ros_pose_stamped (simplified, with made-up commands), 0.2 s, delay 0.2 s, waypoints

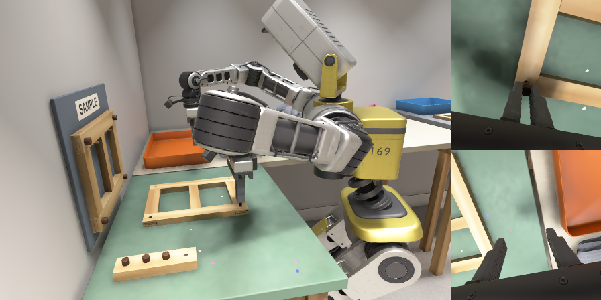R 485 -115 131, 0 0 -100, 35 -94 0, 60. L 282 139 49, 0 0 -100, 35 -94 0, 13. Base. Camera 166 802 408, 21 -92 -32, -98 -21 -5
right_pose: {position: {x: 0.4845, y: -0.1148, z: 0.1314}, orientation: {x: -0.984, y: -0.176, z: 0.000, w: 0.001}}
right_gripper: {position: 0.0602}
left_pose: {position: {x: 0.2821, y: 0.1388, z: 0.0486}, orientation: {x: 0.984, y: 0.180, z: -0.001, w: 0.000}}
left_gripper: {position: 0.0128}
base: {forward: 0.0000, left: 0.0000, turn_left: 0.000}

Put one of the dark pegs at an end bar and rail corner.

right_pose: {position: {x: 0.4846, y: -0.1139, z: 0.1310}, orientation: {x: -0.984, y: -0.176, z: 0.000, w: 0.000}}
left_pose: {position: {x: 0.2822, y: 0.1388, z: 0.0428}, orientation: {x: 0.983, y: 0.184, z: 0.002, w: -0.001}}
left_gripper: {position: 0.0002}
base: {forward: 0.0003, left: 0.0002, turn_left: 0.001}
